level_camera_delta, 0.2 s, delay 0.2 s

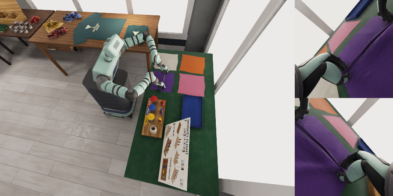R 64 1118 733, 0 100 0, 97 0 -25, 18, tips 14 28 102, 17 57 104, 4 61 104. L 111 1119 922, 0 100 -1, -97 0 25, 14, tips 14 -30 101, 18 -54 104, 4 -59 103. Base. Camera 1129, -5 87 49, 100 6 0

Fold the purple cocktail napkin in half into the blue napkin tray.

R499501500500500500503t499497501i500500501m500497501 L500501501500500500529t499517503i500483502m499491502 B500500500
